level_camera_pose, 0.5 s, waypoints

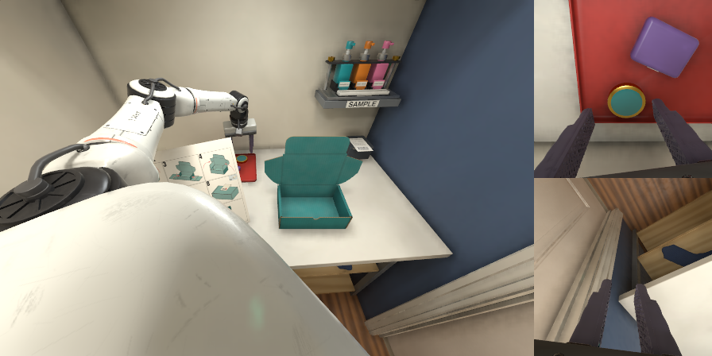R 437 317 29, 21 94 28, -80 0 60, 30. L -118 488 701, -6 97 23, -97 0 -24, 74. Base. Head 50 44. Camera 557, 0 69 73, 100 0 0
R609579257521594528420500560030 L470622425494597523403500476074 B500500500 E500500

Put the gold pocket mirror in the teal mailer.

R609579258 L469634429494597523403500476070
